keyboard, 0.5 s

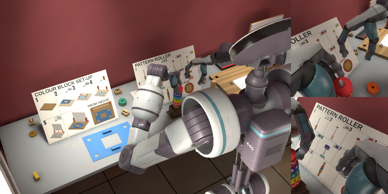R 311 1278 1484, -21 95 -23, -75 -1 67, 64, tips 22 16 153, 34 100 155, 9 100 155. L 204 1254 1380, 41 91 -4, -10 0 -99, 45, tips 22 -24 153, 34 -90 155, 9 -87 154. Base. Camera 1467, 1 70 72, 100 -2 0

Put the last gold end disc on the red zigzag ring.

R> x1 L> z19 thumb 0 8 0 index 0 -10 0 middle 0 -12 0
